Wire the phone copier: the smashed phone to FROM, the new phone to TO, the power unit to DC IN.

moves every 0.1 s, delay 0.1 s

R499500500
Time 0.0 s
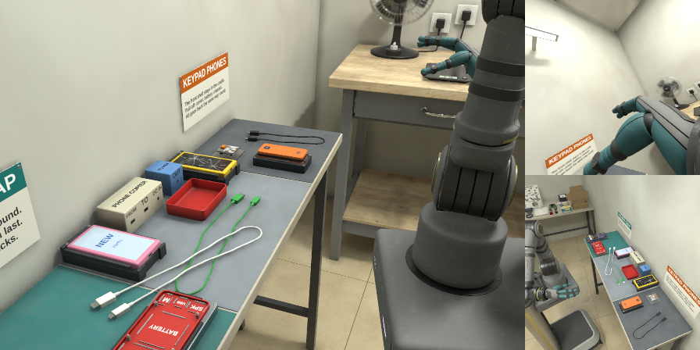C528 R583556489404514523515459590081t513490603i518589604m503590605e584516408

B503498494
B510493479
B519486460
B526481445
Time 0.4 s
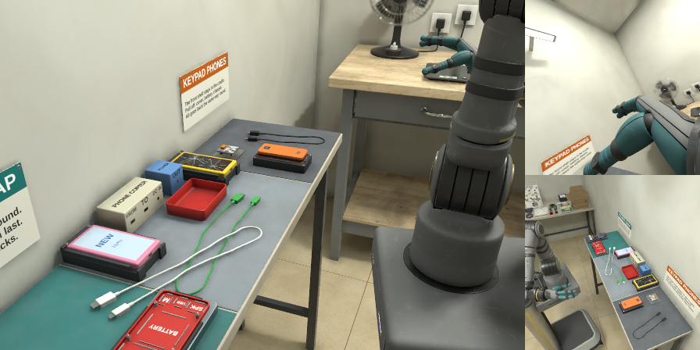C528 R585556491404514526518459589081t513490603i518589604m503590605e583516410

B529478438
B528479440
B523483451
B514490469
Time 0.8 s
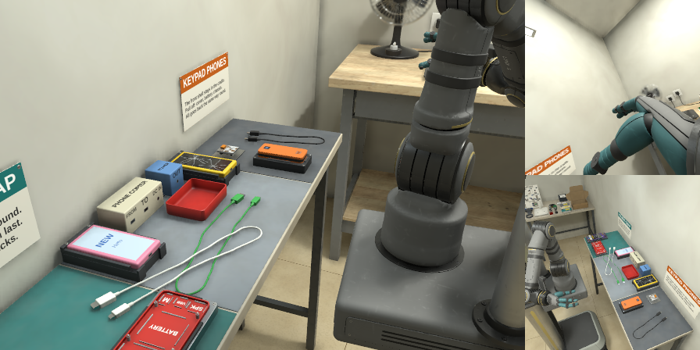C528 R588556502410514541532459585081t513490603i518589604m503590605e574516421

hold
hold
hold
hold
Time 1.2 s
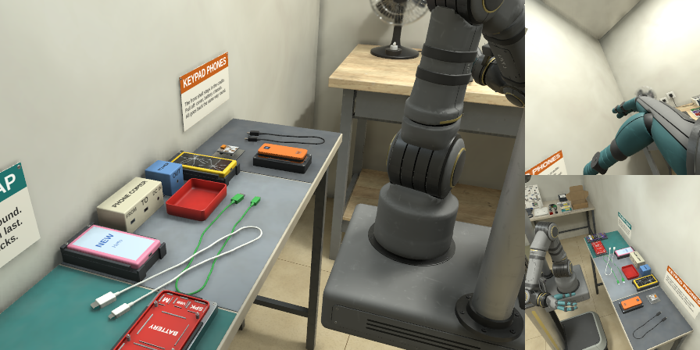C528 R590556504411514544536459584081t513490603i518589604m503590605e572516425

hold
hold
Ri498500500m500490501
Ri497500500m500463490
Ri496500500m501451469
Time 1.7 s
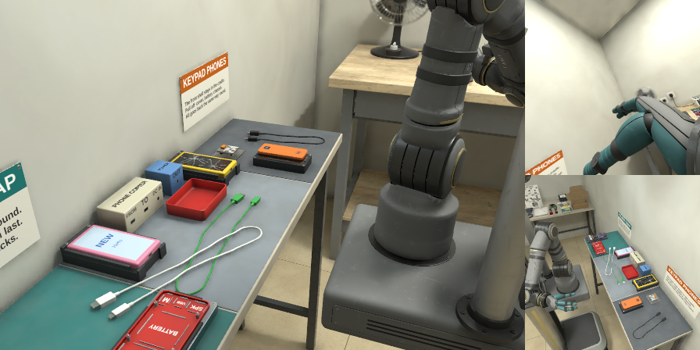C528 R590556504411514544535459584081t513490603i517589604m503587606e572516425

Ri497500500m502463462
Rm501484471
hold
Rm500498494
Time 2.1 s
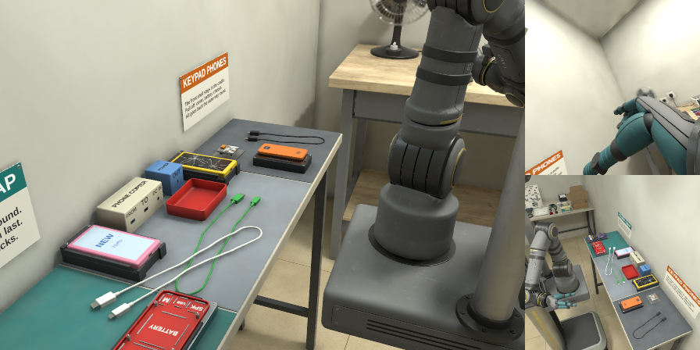C528 R590556504411514544536459584061t513490603i513589604m505538569e572516425

Rm500499496
R498500501
R493501502498497499500
R482503503496493498500
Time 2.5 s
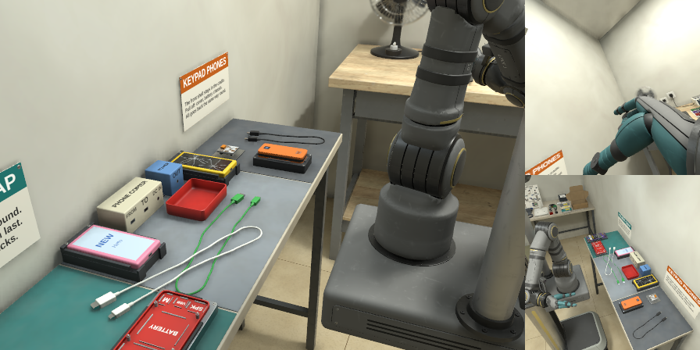C528 R590556504411514544536459584061t513489603i513589604m505536563e572516425

R467505505492486497500
R452508505488480495500
R438511502484474491500
R428515497482470487500
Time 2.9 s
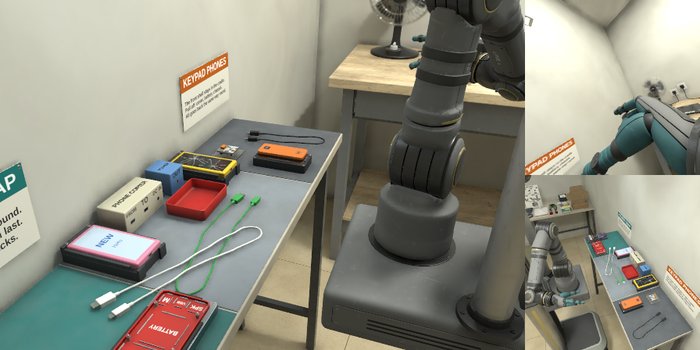C528 R583557505408518534526463589061t513489603i513589604m505536563e571516425

R420519489480467482500e496500487
R417522481480465477500e498501484
R419524473482465470500e501501482
R425524466486465465500e502502481
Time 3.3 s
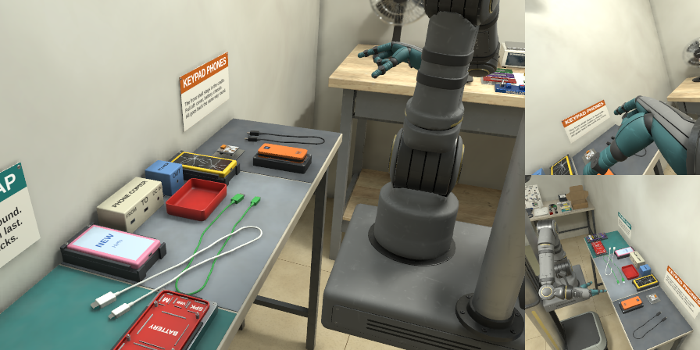C528 R555564501409539488482487597061t513489603i513589604m505536563e569516421

R433523463492467461500e506502481
R442520462499470459500e510503482
R450515466507473459500e514503484
R457509470514475461500e517504488
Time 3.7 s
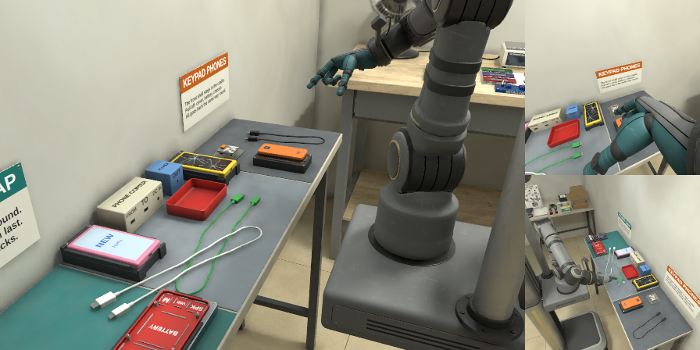C528 R532574487446568451446516582061t513489603i513589604m505536563e570517415

R460502476521477465500e520504493
R461495481526479471500e521503497
R460488485530481478500e520502502
R459483487531483484500e518502506
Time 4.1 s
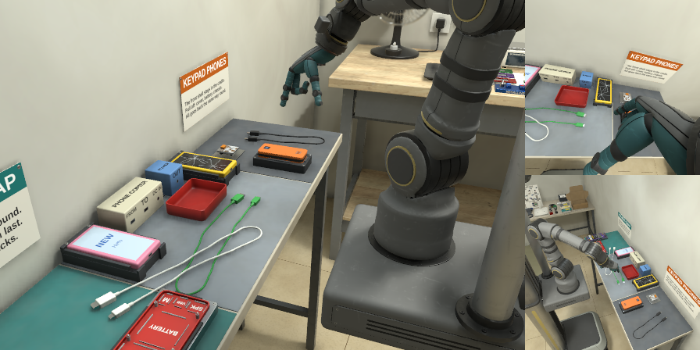C528 R519576478495591460433527570061t513489603i513589604m505536563e577518411

R458480488530484489500e515501510
R459480488527486492500e510500513
R461482487524487495500e505499514
R464484487521489498500e502499513
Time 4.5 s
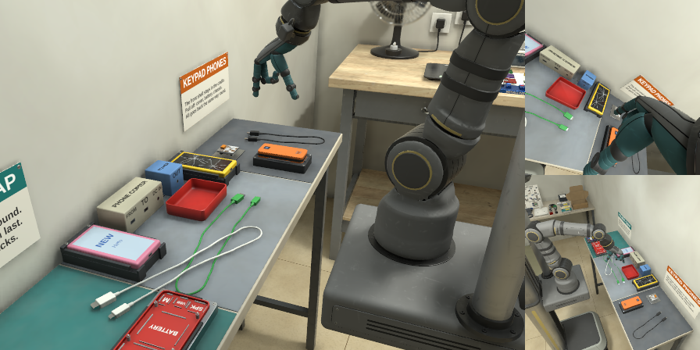C528 R506570475515599495424515563061t513489603i513589604m505536563e582519414

R469487488517490499500e500499511
R474489490514492500500e499499509
R481492492510494501500e498499507
R488495495506497501500e499499504
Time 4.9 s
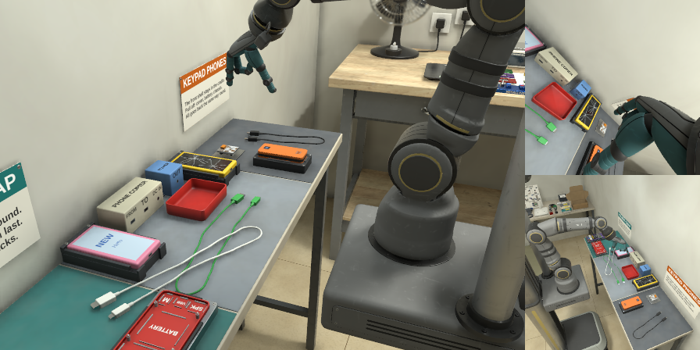C528 R495565471517597519417504555061t513489603i513589604m505536563e582518418

hold
hold
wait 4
R499500502
hold
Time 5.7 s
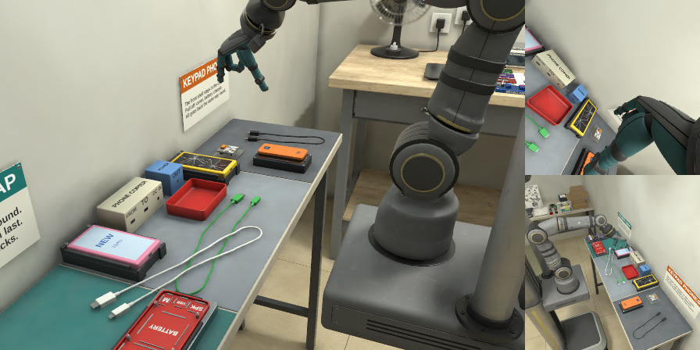C528 R492564470515596525415500553061t513489603i513589604m505536563e582518419

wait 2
R500500501
R500502501
R500505501e500505500
R500511501e500511500
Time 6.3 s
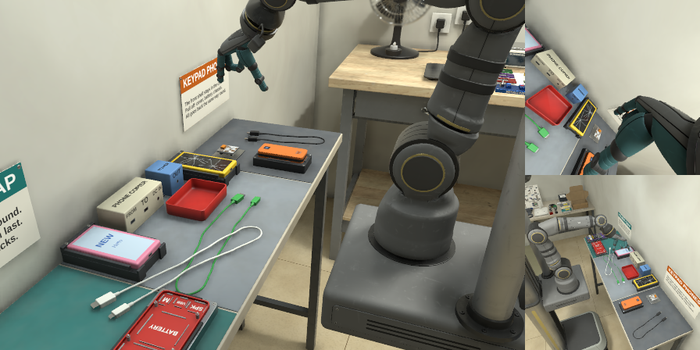C528 R492564470515596525415500553061t513489603i513589604m505536563e582518419

R499518501e500519500
R499523501e500524500
R499529501e500527500
R500533500e500527500
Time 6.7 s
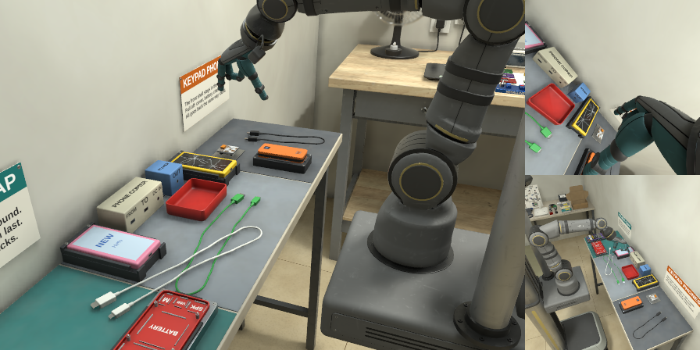C528 R492569471515596525415500553061t513489603i513589604m505536563e582523419

R500531500e500526500
R500528500e500525500
R499525501e500525500
R499526501e500526500
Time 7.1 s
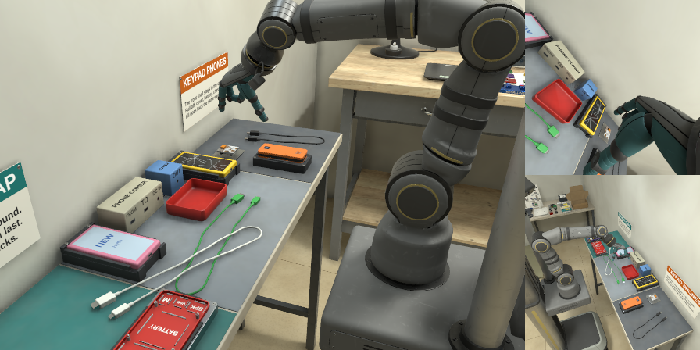C528 R492579470515596525415500553061t513489603i513589604m505536563e582532419

R499525501e500527500
R500525501e500527500
R500526501e500527500
R500527501e500527500
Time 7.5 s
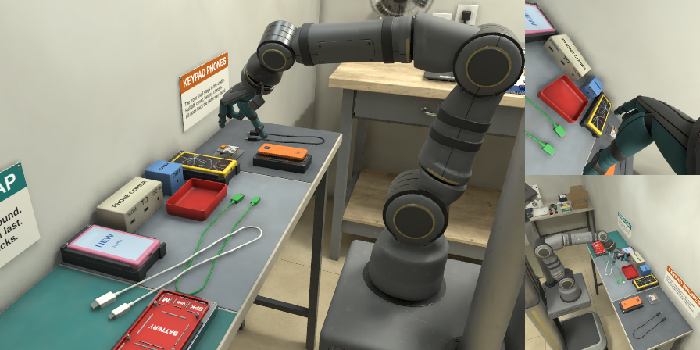C528 R492589470515596525415500553061t513489603i513589604m505536563e582541419

R500528501e500527500
R499527500e500527500
R499527500e500527500
R499526500e500527500
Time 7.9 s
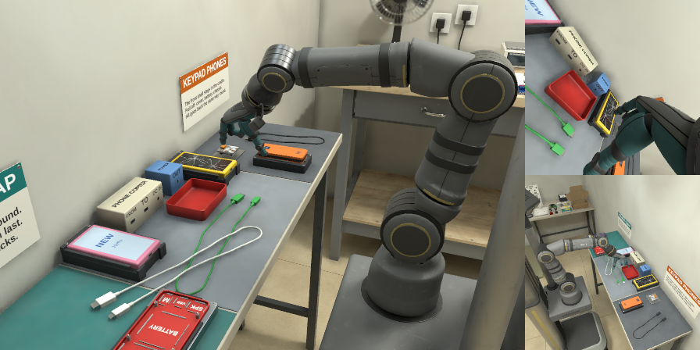C528 R492598471515596525415500553061t513489603i513589604m505536563e582551419

R500526501e500527500
R500526501e500527500
R500527501e500527500
R500527501e500527500
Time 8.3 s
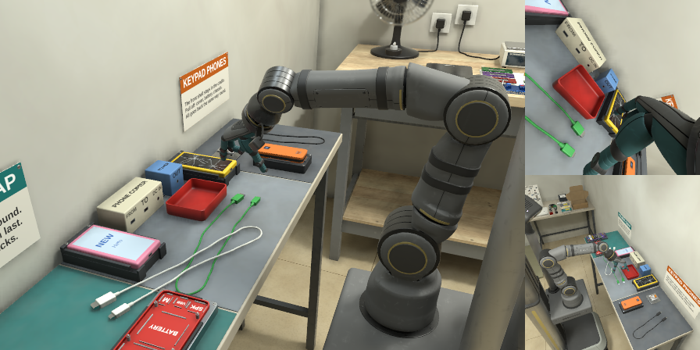C528 R492607470515596525415500553061t513489603i513589604m505536563e582560419

R499525501e500527500
R499521501e500527500
R499516501e500522500
R500509500e501514500
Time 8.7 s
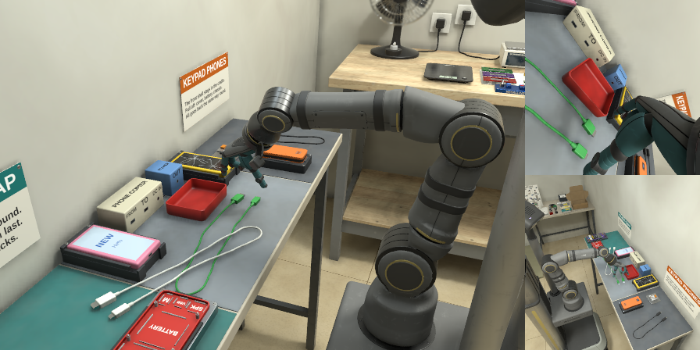C528 R492615471515596525415500553061t513489603i513589604m505536563e582569419

hold
hold
hold
hold
R500501502500498500500t500506501i499495501
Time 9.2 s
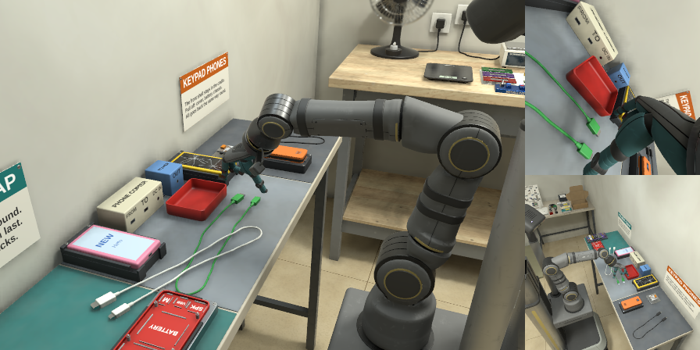C528 R492618470515596525415500553061t513489603i513589604m505536563e582573419

R501501503500497500500t500511501i499489501
R501502504500496500500t500512501i500488501
R502502503500496500500t500512500i500488500
R501501502t500506501i500494501
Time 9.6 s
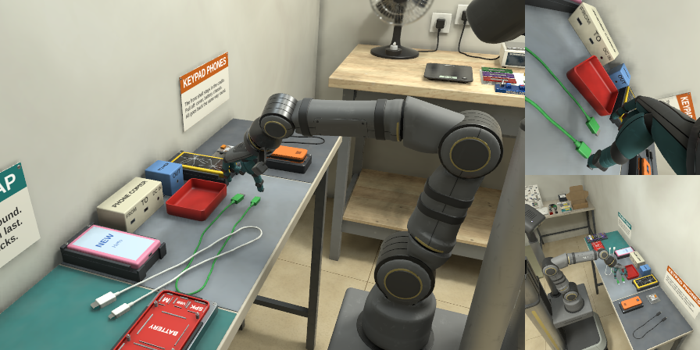C528 R492619471514596525414500550043t513501605i513577605m505536563e582573420

Rt501520499i501481499m501500498
Rt500502500i500499500m501500500
Rt500516498i501485498m500500499
Rt499494500i499507500m500500501
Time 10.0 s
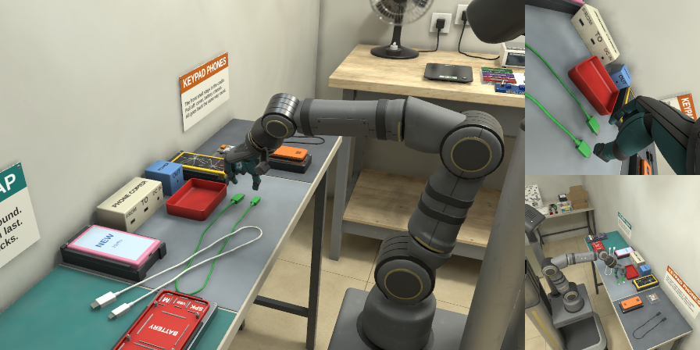C528 R493619471514596526413500549026t513513605i513566606m506536562e583573420

Ri500506500
hold
hold
Ri500501500
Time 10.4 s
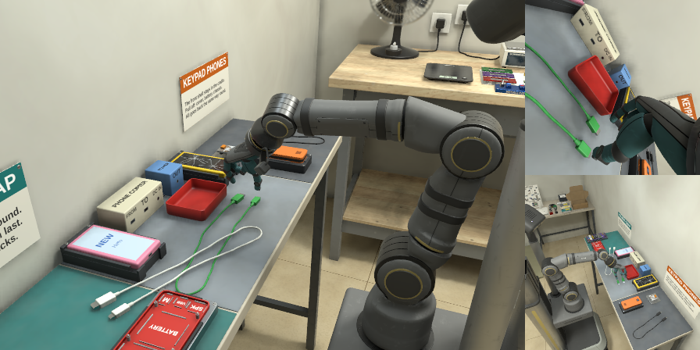C528 R493619471514596526413500549032t512508605i513570605m505536563e583573420

R499502500
R499506500500500499500
R499510499500501499500
R499514498500502499500
R497514498500503500500
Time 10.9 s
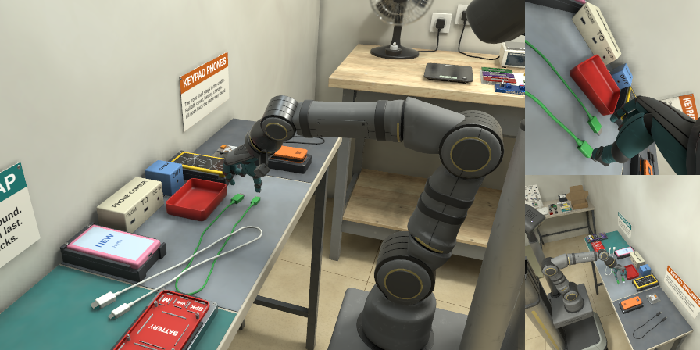C528 R493620471515596526413500549033t512508605i513570605m505536563e583573420

R494512501
R491508504
R490504506
R492502505
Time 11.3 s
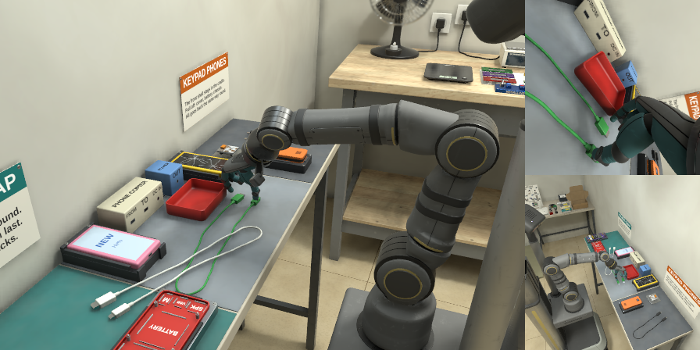C528 R491624471515595525414500551033t512508605i513570605m505536563e580572420

hold
hold
hold
R498503501t501501500i500498500
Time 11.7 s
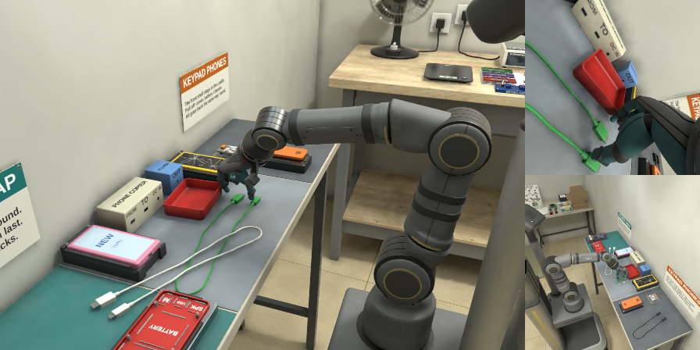C528 R489625472515596525414500551033t512508605i513570605m505536563e578572421

R497506502t501507500i500493500
R497509502t500511500i500489500
R498511502t501511500i500495500
Rt502507500i500497500
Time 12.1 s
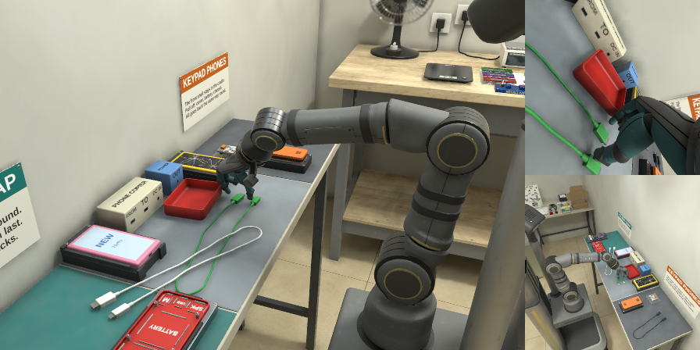C528 R488625472515595525414500551026t509511605i513562606m505536563e578572421

Rt503509498i501487497m500500499
Rt503522494i504474492m500500497
R500503501t505535485i506464482
Rt504530487i504473485m500500497
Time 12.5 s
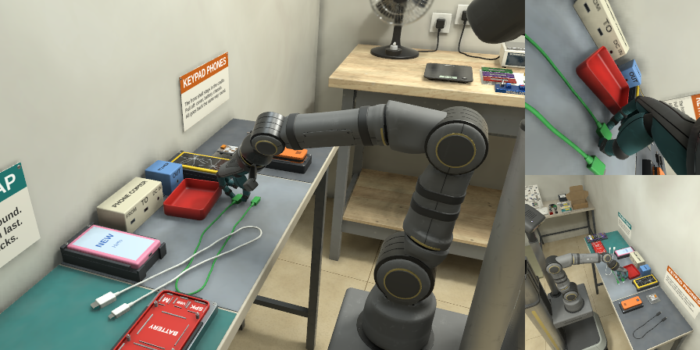C528 R488628473515596525414500551006t512524603i516548603m505536561e577572421

Rt504522492i502480491m500500497
Rt504514496i501487496
R500501501500500499500t505515496m500500497
Rt506517494i502487494
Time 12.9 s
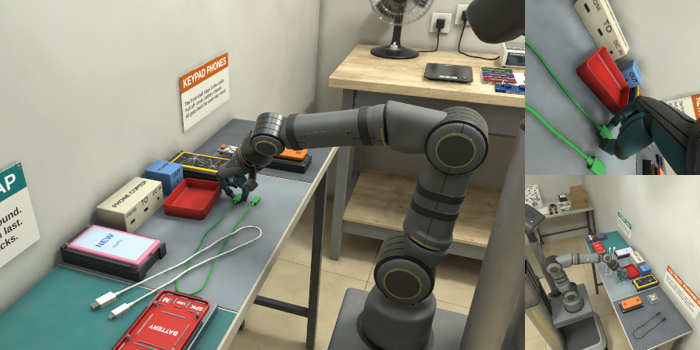C528 R488628472515596525414500551006t510523603i514547603m506536557e577572421

Rt505518494m500500497
Rt505522493i503483493
Rm500500498
hold
hold
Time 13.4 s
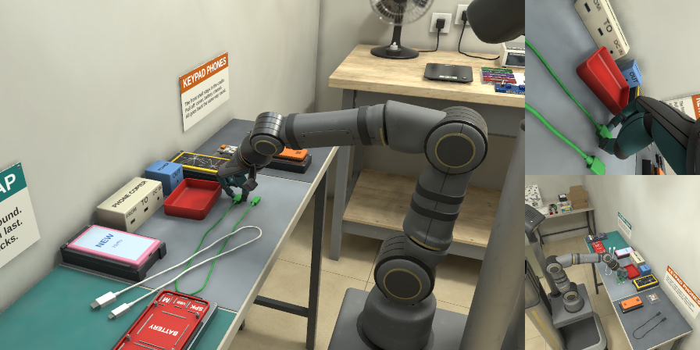C528 R488628473516595525414501551006t511523604i514547603m506537554e577572421

R500497501t505522492m500501499
R500492501500499500500
R498484499500493500500
R495478495500485500500t503515496i502488495
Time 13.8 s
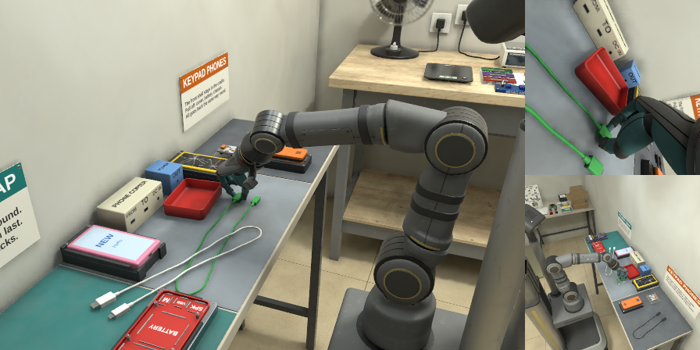C528 R488626473516595526414501551006t512524604i514547604m506537553e577572421

R490475489501475499500t502508498i501493498
R484475483501468499500
R478480477501464499500
R473487473501463500500
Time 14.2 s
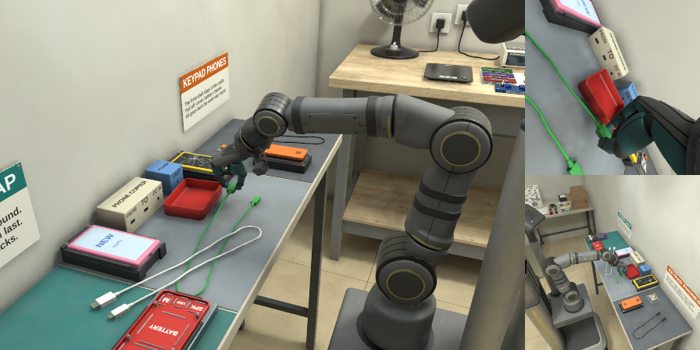C528 R484618469508595530403501524007t512523604i513549605m506538553e580572422

R471494471501463500500
R471498470501463500500t502510498i502490496
R471499470501463500500t501510498
R471500470501463500500t501508498i502491497
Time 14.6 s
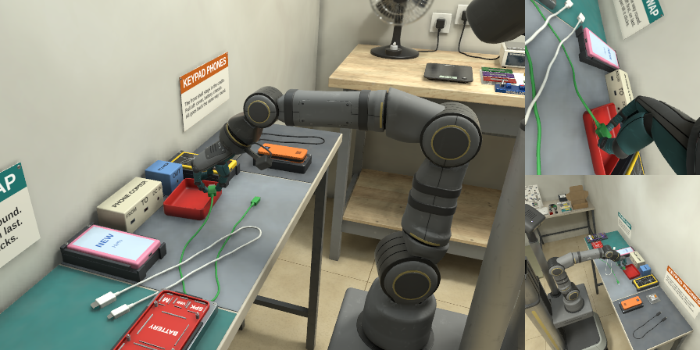C528 R474616458495595532402502480007t513523604i514548605m506538553e577572426

R470500470502462500500t501509498i501492497
R471501470502462501500t501510498i501491497
R471502471501462501500t501513497i501488496
R471504472501463501500t501515495i502486494
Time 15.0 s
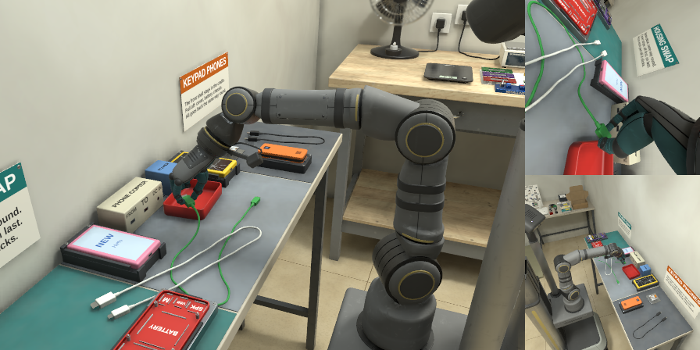C528 R465616449483594529417503444007t513523604i514548605m506538553e567571428

R472509474501463501500t501517495i503484493
R474514477501465501500t502519493i504482491
R477517484500472501500t503521492i504480490
R479517493500480501500
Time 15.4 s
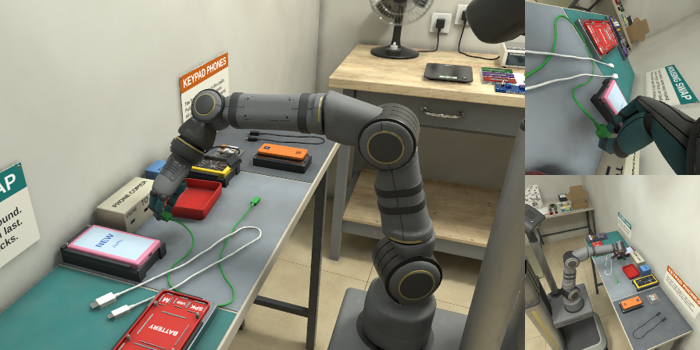C528 R455618439472594520449503414006t511524604i513547605m506537553e553573427

R482513500t503521493
R486508503
R491503503t503518494i503484492
Rt503511497i502490496
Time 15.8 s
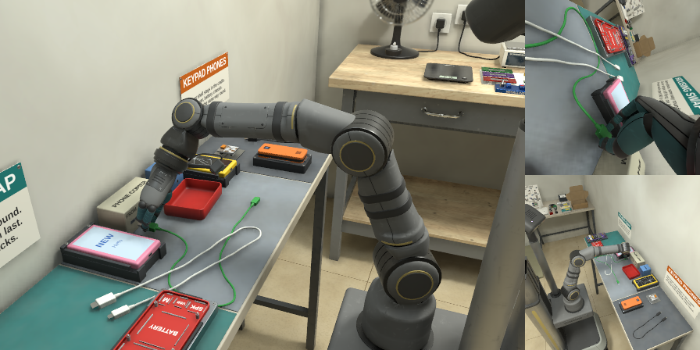C528 R448623438468594515464502407006t511524604i514547604m506537553e543576428

Rt503509498i501493497
hold
Rt502509498i500492497
hold
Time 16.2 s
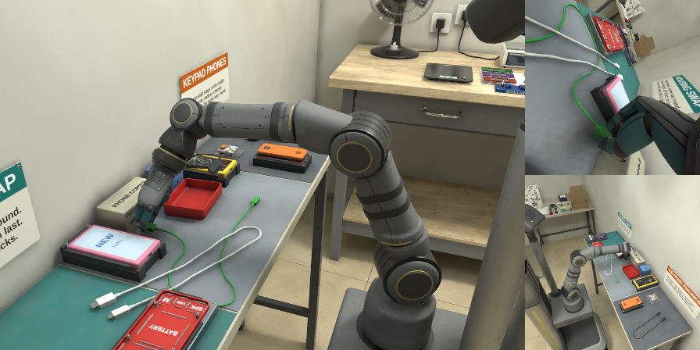C528 R447623438468594515464502407007t512523604i514548604m506537553e542577428

R500498501497502498500
R499497501493505496500
R498496502491507494500
R498496502490507494500
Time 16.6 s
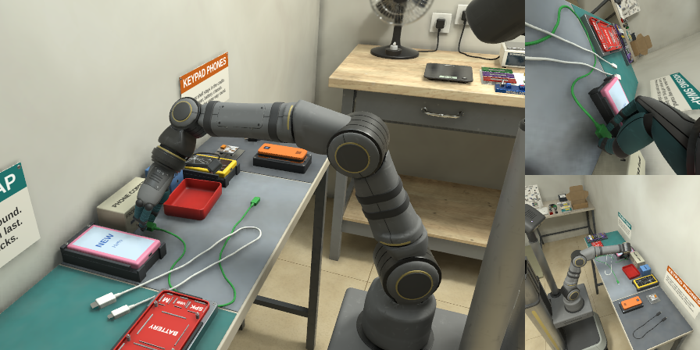C528 R447623438470595513462500407007t512523604i514548604m506537553e541577428

R499497502493505496500
hold
hold
hold
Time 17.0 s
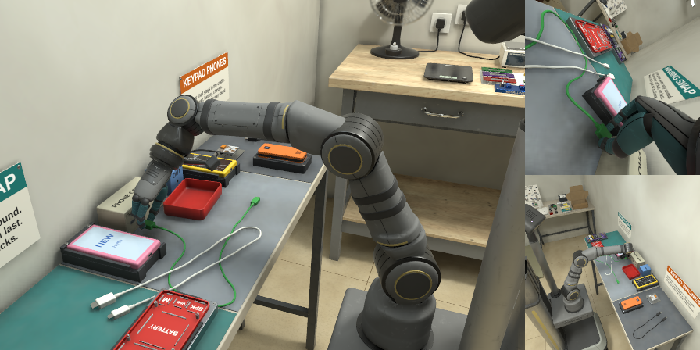C528 R447622438476597506456494410007t512523604i514548604m506537553e539578429

R499500500503500502500
R499500499506499505500
R498500499507499506500
R498500500505499505500
R497499501
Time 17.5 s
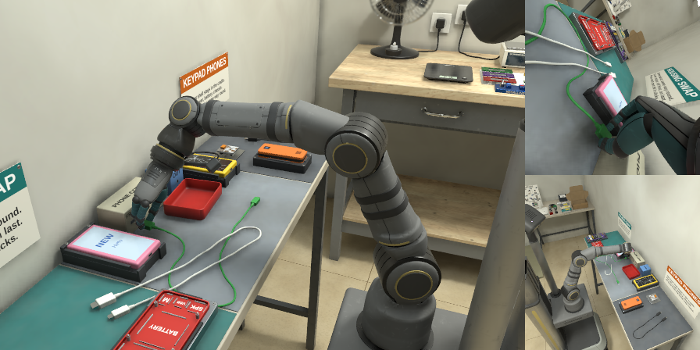C528 R447622438473596509457496410007t512523604i514548604m506537553e541577428

R496500502
R496500502
R496500502
R498499503
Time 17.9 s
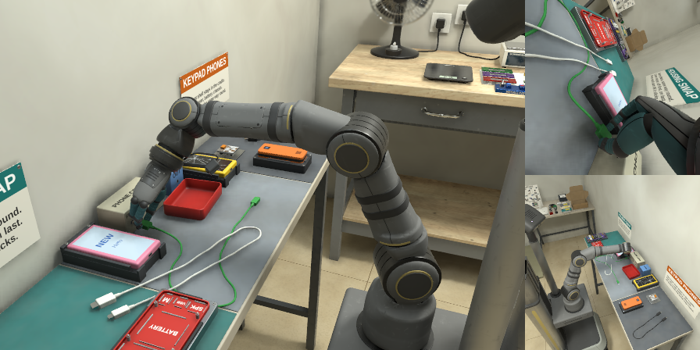C528 R446622438469594512457498410007t512523604i514548604m506537553e541577428

R499499504
R500499505
R500500504
R498500502501500500500
